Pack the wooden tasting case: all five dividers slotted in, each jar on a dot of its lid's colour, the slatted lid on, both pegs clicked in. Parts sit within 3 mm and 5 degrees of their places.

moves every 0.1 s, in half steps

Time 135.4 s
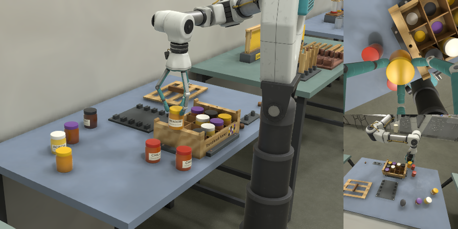C522 R509654656500600500600500495046t500470699i525514699m474516699e557583726

R556498627500510498500
R542508592
R524510554502504500500
R510508523
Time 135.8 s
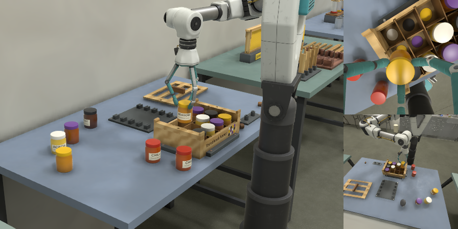C522 R516655671500600499600500492046t500470699i525514699m474516699e576577735

hold
Ri485490496m514489496
hold
hold
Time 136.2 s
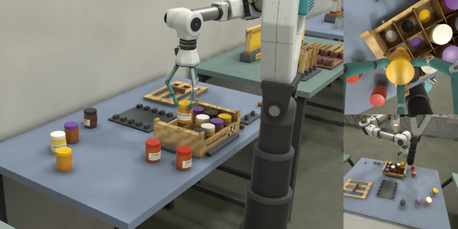C522 R516655672500600500600500491046t500470699i525514699m473515699e577577735

hold
hold
R501496494
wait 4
R504506498
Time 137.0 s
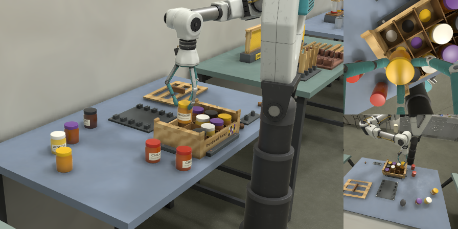C522 R516655671500600500600500491046t500470699i525514699m473515699e576577735

R504518498498500500500
R506544499
R504568498
R502586498
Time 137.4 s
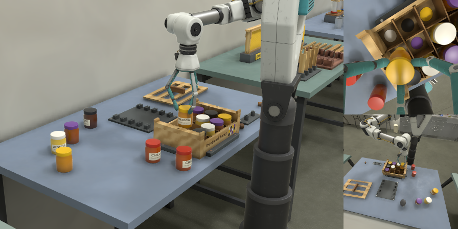C522 R516662672500600499600500491046t500470699i525514699m473515699e578580735

R502590496
R500580498
R502562498
R502538498
